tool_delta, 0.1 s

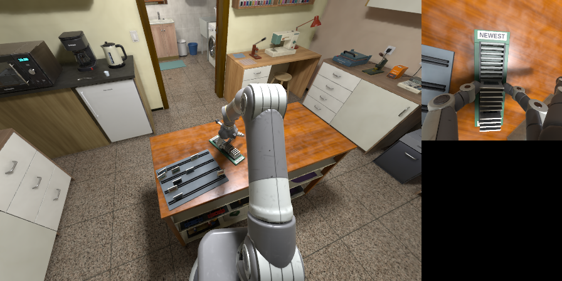R 98 766 694, -1 99 14, 78 -8 62, 45, tips 0 -35 176, 30 126 156, 0 33 179, -30 126 156. Camera 832, 0 73 68, 100 0 0

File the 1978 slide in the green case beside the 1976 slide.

R500500503502500500485t500506499i500499501m500489497r500499501
